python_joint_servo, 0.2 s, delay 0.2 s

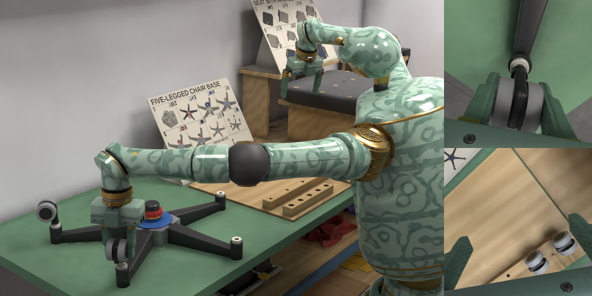R joints 156 62 -113 115 149 -124 132, 477 -330 274, 18 -14 -97, -64 -77 0, 110. L joints 123 61 -118 58 133 -101 132, 573 564 90, -2 3 -100, -96 -28 1, 42. Torso joints 174. Base. Camera -183 1571 758, 42 -85 -32, -89 -45 0
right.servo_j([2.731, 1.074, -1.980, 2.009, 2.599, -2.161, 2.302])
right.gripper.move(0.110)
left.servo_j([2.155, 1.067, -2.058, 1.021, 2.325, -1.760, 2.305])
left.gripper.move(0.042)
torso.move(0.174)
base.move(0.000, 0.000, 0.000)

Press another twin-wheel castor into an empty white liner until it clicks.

right.servo_j([2.729, 1.070, -1.979, 2.006, 2.598, -2.160, 2.302])
left.servo_j([2.118, 1.061, -2.052, 1.007, 2.311, -1.722, 2.282])
left.gripper.move(0.032)
base.move(0.000, 0.000, 0.001)
